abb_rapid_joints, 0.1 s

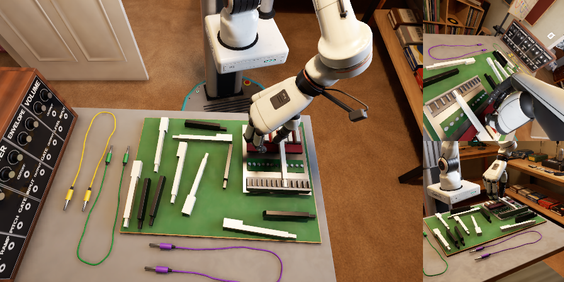R joints -6 16 101 -57 81 83, 605 -51 947, -2 10 -99, 7 -99 -10, 23, tips 21 46 176, 35 92 180, 9 88 179, -14 57 94, -30 55 84. Torso joints 455. Camera 894 -258 1545, -47 7 -88, 20 98 -3
MoveAbsJ [-5.9,16.3,100.9,-56.8,80.7,82.8], vmax, fine, tool0;
g_MoveTo 22.8;
Set_thumb [21.2,46.1,176.2];
Set_index [34.7,92.2,179.8];
Set_middle [9.0,88.2,178.8];
Set_ring [-13.7,57.3,94.1];
Set_little [-30.3,55.3,84.4];
Set_torso [454.8];

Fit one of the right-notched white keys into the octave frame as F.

MoveAbsJ [-0.8,8.4,111.8,-56.7,64.3,74.9], vmax, fine, tool0;
g_MoveTo 19.8;
Set_thumb [21.5,46.9,176.2];
Set_index [34.2,86.9,178.5];
Set_middle [9.0,87.0,178.2];
Set_ring [-13.8,57.4,93.4];
Set_little [-29.8,55.7,84.3];
